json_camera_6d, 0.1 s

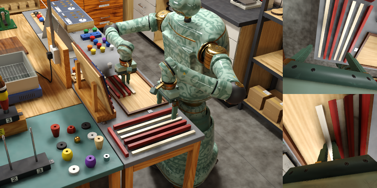R -86 -63 1975, -3 82 58, -88 25 -40, 15. L 110 64 1563, -2 81 58, -47 -52 71, 110. Base. Camera 1101, 3 -82 -57
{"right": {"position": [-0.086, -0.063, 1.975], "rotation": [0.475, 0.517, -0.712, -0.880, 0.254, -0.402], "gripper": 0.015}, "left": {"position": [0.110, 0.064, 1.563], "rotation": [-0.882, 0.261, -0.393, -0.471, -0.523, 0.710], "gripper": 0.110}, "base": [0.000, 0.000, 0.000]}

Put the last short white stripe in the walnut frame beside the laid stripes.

{"right": {"position": [-0.086, -0.063, 1.975], "rotation": [0.475, 0.517, -0.712, -0.879, 0.254, -0.403], "gripper": 0.000}, "left": {"position": [0.107, 0.065, 1.563], "rotation": [-0.890, 0.252, -0.380, -0.456, -0.527, 0.717], "gripper": 0.110}, "base": [0.000, 0.000, 0.000]}
